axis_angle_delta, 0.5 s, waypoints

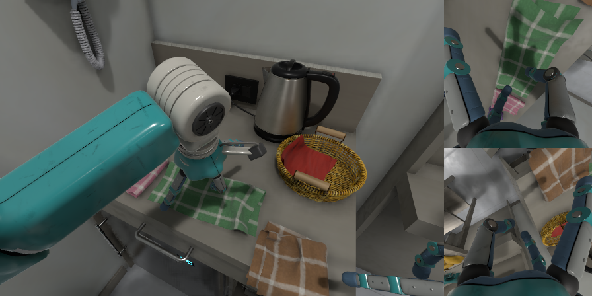R 288 -207 238, 34 4 -94, 94 9 34, 18, tips 0 -15 123, 96 0 109, 0 16 123, -96 0 109. L 419 110 219, 32 6 -95, -54 -81 -23, 36, tips 0 24 123, 96 0 108, 0 -25 123, -93 0 111. Base. Head 13 41. Camera 158 18 533, 73 16 -66, 22 -98 0

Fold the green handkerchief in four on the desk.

right position: 0.0 0.0 0.0; gripper: 1.8; index: 0.0 0.0 0.0; middle: 0.0 0.0 0.0; ring: 0.0 0.0 0.0
left position: 0.9 -5.5 -2.8; rotation: -0.32 0.54 0.78 28.8; gripper: 3.6; index: 0.0 0.0 0.0; middle: 0.0 0.0 0.0; ring: -0.3 0.0 -0.3
base: 0.0 0.0 0.0
head: 0.1 0.1
